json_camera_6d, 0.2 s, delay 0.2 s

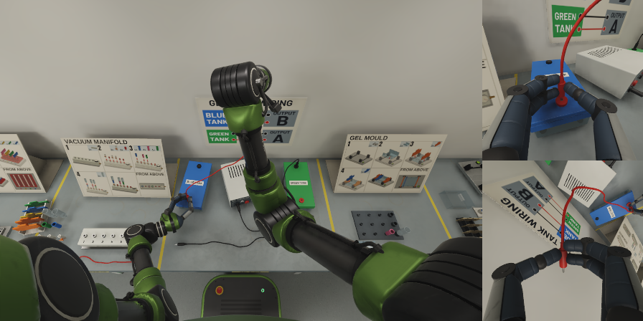R 23 -163 630, -6 12 99, -64 75 -14, 3, tips 0 -10 127, 12 9 130, -12 11 131. L -230 162 930, 39 -66 64, 91 38 -15, 5, tips 0 10 144, 12 -12 146, -12 -12 146. Base. Head 0 57. Camera 1828, 0 -54 -84
{"right": {"position": [0.023, -0.163, 0.630], "rotation": [0.764, 0.645, -0.030, -0.642, 0.755, -0.135], "gripper": 0.003, "thumb": [0.000, -0.010, 0.127], "index": [0.012, 0.009, 0.130], "middle": [-0.012, 0.011, 0.131]}, "left": {"position": [-0.230, 0.162, 0.930], "rotation": [0.143, -0.642, -0.753, 0.911, 0.382, -0.154], "gripper": 0.005, "thumb": [0.000, 0.010, 0.144], "index": [0.012, -0.012, 0.146], "middle": [-0.012, -0.012, 0.146]}, "base": [0.000, 0.000, 0.000], "head": [0.000, 1.001]}

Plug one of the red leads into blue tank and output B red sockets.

{"right": {"position": [0.023, -0.163, 0.630], "rotation": [0.764, 0.645, -0.030, -0.642, 0.755, -0.135], "gripper": 0.000, "thumb": [0.000, -0.002, 0.122], "index": [0.012, 0.002, 0.126], "middle": [-0.012, 0.003, 0.126]}, "left": {"position": [-0.230, 0.165, 0.934], "rotation": [0.144, -0.643, -0.752, 0.911, 0.383, -0.154], "gripper": 0.000, "thumb": [0.000, -0.004, 0.138], "index": [0.012, 0.002, 0.140], "middle": [-0.012, 0.001, 0.140]}, "base": [0.000, 0.000, 0.000], "head": [0.001, 1.001]}
